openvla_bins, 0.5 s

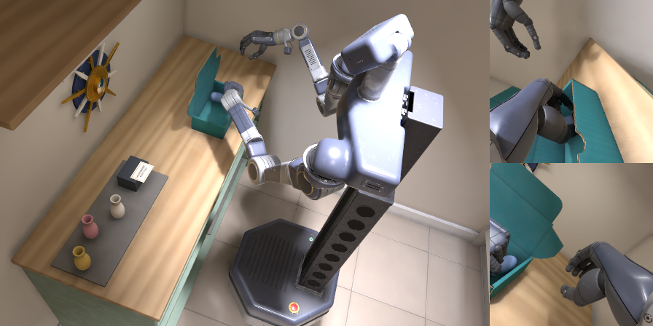R 10 -451 1700, -55 47 69, -83 -42 -37, 24, tips 15 27 124, 21 66 125, 4 66 126, -12 67 122, -28 69 109. L -61 -266 1712, -33 23 92, -34 88 -34, 13, tips 15 -27 124, 15 -67 125, 7 -45 62, -10 -43 56, -22 -42 51. Base. Camera 1234, 14 -60 -78

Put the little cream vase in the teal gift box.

128 128 128 128 128 128 64 128 128 128 128 128 128 128 128 128 128 128 128 128 128 128 139 115 55 141 130 111 97 128 139 128 128 117 128 128 129 136 128 130 133 128 131 134 128 128 128
